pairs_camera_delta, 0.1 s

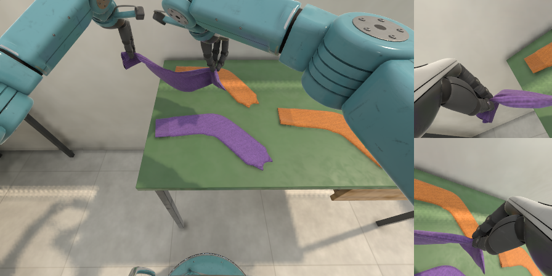R 22 -209 531, 2 57 82, 63 -65 43, 0, tips 14 39 124, 21 48 125, 5 49 125. L -238 -271 576, 0 55 83, 20 82 -54, 0, tips 14 -37 125, 20 -51 126, 4 -51 126. Base. Head 0 54. Camera 1287, 0 -58 -81

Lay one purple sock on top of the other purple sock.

R: position x=+1 y=+0 z=+0 rotation rx=+0.0 ry=-0.1 rz=+0.1 thumb thumb_x=+3 thumb_y=+28 thumb_z=-13 index index_x=-2 index_y=-17 index_z=-8 middle middle_x=+0 middle_y=-9 middle_z=-5 | L: position x=+1 y=+0 z=+0 rotation rx=+0.0 ry=-0.1 rz=+0.0 grip=+1 thumb thumb_x=+4 thumb_y=-31 thumb_z=-13 index index_x=-1 index_y=+21 index_z=-9 middle middle_x=+1 middle_y=+9 middle_z=-5 | base forward=-2 left=+10 turn_left=+0.0
